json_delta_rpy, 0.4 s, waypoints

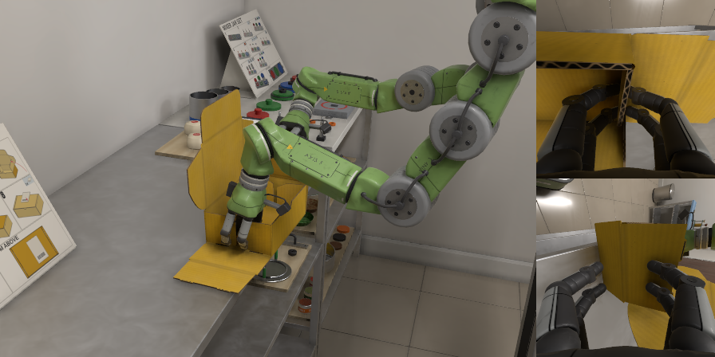R 544 -146 104, 4 78 -62, 3 62 78, 61, tips 18 -39 147, 18 38 146, -18 38 146, -18 -39 147. L 561 120 17, 22 -1 -98, 5 100 0, 0, tips 18 0 141, 18 -13 142, -18 -8 143, -18 6 143. Base. Camera 114 1332 720, 28 -88 -39, -95 -31 3

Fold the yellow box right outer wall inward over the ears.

{"right": {"position": {"x": 4.8, "y": 48.6, "z": -22.7}, "rotation": {"roll": -10.8, "pitch": 0.6, "yaw": 0.0}, "grip": 0.49, "thumb": {"thumb_x": 0.0, "thumb_y": -0.2, "thumb_z": 0.0}, "index": {"index_x": 0.0, "index_y": 2.0, "index_z": 0.0}, "middle": {"middle_x": 0.0, "middle_y": 0.3, "middle_z": 0.0}, "ring": {"ring_x": 0.0, "ring_y": -0.3, "ring_z": 0.0}}, "left": {"position": {"x": 0.3, "y": 0.6, "z": -9.4}, "rotation": {"roll": 0.3, "pitch": 3.3, "yaw": 0.5}, "thumb": {"thumb_x": 0.2, "thumb_y": -3.0, "thumb_z": -0.4}, "index": {"index_x": 0.0, "index_y": 7.7, "index_z": -1.0}, "middle": {"middle_x": 0.0, "middle_y": 12.8, "middle_z": -5.5}, "ring": {"ring_x": 0.0, "ring_y": -13.3, "ring_z": -6.7}}, "base": {"forward": -0.1, "left": 0.0, "turn_left": 0.0}}
